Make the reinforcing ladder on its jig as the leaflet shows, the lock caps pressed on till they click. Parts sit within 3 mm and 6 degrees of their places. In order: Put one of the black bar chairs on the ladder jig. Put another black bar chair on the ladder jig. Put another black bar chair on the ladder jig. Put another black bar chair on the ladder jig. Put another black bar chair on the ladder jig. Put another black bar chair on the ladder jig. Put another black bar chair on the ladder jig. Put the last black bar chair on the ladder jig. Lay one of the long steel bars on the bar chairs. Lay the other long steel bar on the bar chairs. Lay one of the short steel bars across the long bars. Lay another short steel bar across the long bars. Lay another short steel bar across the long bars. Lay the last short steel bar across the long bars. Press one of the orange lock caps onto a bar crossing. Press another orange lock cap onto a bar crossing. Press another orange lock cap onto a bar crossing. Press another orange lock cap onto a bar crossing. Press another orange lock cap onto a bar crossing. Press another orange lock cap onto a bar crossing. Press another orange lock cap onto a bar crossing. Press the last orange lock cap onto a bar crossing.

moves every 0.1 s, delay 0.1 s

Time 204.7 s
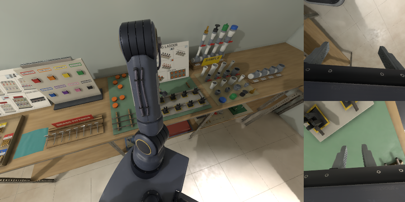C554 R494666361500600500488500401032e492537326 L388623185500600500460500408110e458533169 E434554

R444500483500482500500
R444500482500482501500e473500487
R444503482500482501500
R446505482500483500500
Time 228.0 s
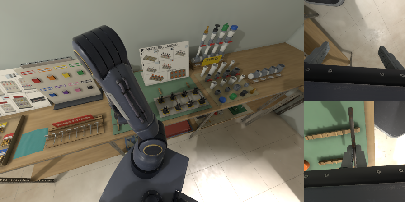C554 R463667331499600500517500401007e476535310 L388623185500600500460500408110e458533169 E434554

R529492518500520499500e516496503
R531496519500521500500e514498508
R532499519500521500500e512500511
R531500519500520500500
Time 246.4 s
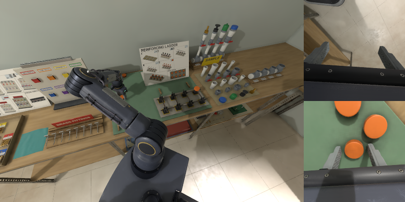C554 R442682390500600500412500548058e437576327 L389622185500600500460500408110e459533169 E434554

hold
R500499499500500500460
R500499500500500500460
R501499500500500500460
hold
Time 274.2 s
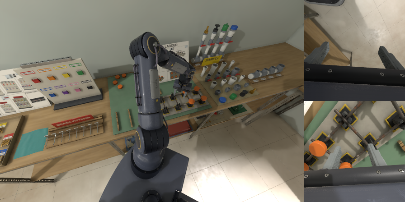C554 R546662383500600500407500536058e493556351 L388623185500600500460500408110e458533169 E434554

R445499518500499500500
R444500518500498500500e468499491
R445500518e467502491
R445500518e469504491
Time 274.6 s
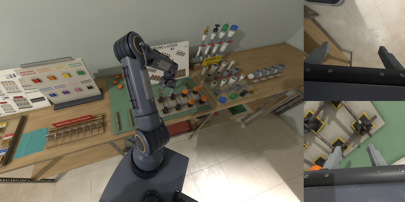C554 R523663390501600500406501534058e480555346 L388623185500600500460500408110e458533169 E434554

R445499518500499501500e470506491
R445499517e471507492
R445500517500499500500
R445500518500499500500
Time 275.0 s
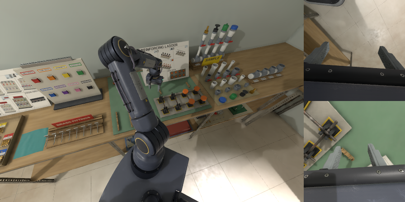C554 R500662397501600500406501533058e467558343 L388623185500600500460500408110e458533169 E434554

R445500518
R446499518500499501500
R446499517500498501500e477516496
R445500518
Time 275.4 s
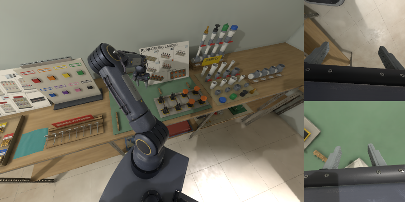C554 R477662405500600500405500531058e458563340 L388623185500600500460500408110e458533169 E434554

R446500518
R445499518500499500500
R445499518
R446502518501498501500e485526505
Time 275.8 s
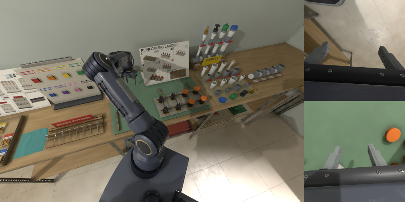C554 R454662412501600499405501530058e450572341 L388622185500600500460500408110e459533169 E434554

R449511517
R455521515
R464526512500499500500
R475524508
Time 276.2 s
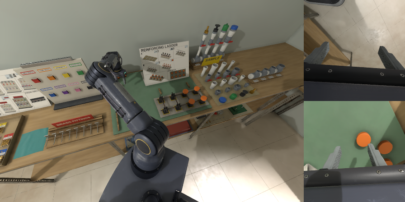C554 R435670418501600500404501528058e446586345 L389623185500600500460500408110e459533169 E434554

R489514504
hold
hold
hold
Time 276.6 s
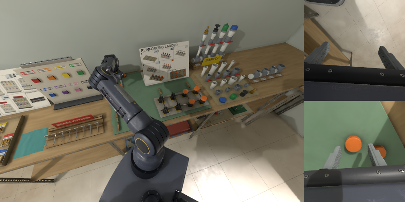C554 R432674419501600500404501528058e446589346 L389623185500600500460500408110e459533169 E434554

R500499499
hold
hold
R501498500
hold
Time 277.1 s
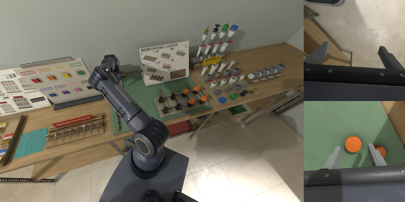C554 R431674419501600500404501528058e446589346 L389623185500600500460500408110e459533169 E434554

hold
R501499499
hold
R501503499
R502509500500500501500
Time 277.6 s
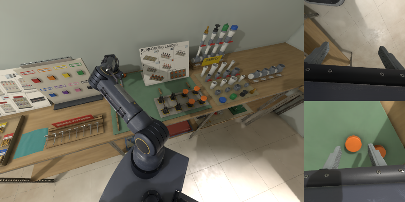C554 R432674419500600500404500528058e446589346 L389623185500600500460500408110e459533169 E434554

R503515500
R503517500
R501516499
R500513499
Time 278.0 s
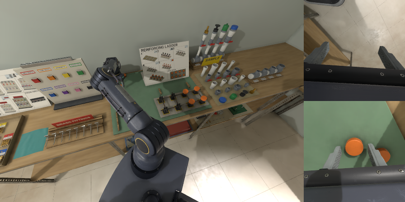C554 R432681419500600500404500528058e446593348 L389623185500600500460500408110e459533169 E434554

R500507500
R501503500
hold
hold
